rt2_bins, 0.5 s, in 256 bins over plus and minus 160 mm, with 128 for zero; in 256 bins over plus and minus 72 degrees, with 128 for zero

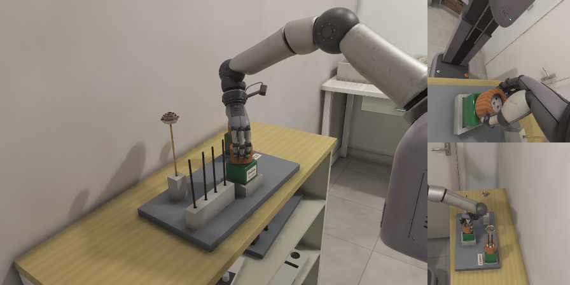R 504 -133 137, 0 0 -100, -67 74 0, 56, tips 13 5 105, 18 74 106, 3 73 106, -10 72 102. Base. Camera 40 543 548, 58 -69 -43, -78 -62 -5

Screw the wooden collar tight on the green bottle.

0 127 130 128 128 128 44 127 128 130 128 127 127 128 128 130 127 128 128 128 128 128 128
